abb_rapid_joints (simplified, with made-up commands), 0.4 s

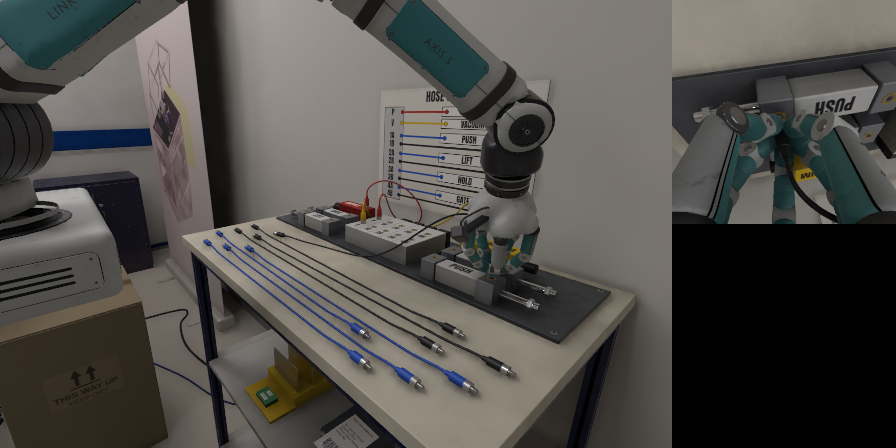R joints 30 47 79 23 46 -77, 683 -280 74, 28 16 -95, 80 50 33, 6, tips 0 -16 144, 11 -3 146, 5 7 145, -5 7 144, -11 -3 146. Torso joints 720. Base. Camera 130 -552 324, 59 75 -30, 79 -62 -1
MoveAbsJ [30.2,47.2,78.6,22.8,46.5,-76.7], v10, fine, tool0;
g_MoveTo 5.9;
Set_thumb [0.0,-15.7,144.5];
Set_index [11.1,-3.0,145.6];
Set_middle [5.1,6.6,144.7];
Set_ring [-5.1,7.2,144.0];
Set_little [-11.2,-3.4,145.9];
Set_torso [719.8];
Set_base [0.0,0.0,0.0];

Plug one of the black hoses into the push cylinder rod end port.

MoveAbsJ [30.1,48.7,78.4,23.1,45.5,-77.2], v30, fine, tool0;
g_MoveTo 15.0;
Set_thumb [0.0,4.3,131.4];
Set_index [-20.4,6.3,119.3];
Set_middle [-13.5,-18.1,119.9];
Set_ring [11.7,-16.5,121.1];
Set_little [20.9,6.6,119.9];
Set_base [0.1,0.0,0.0];
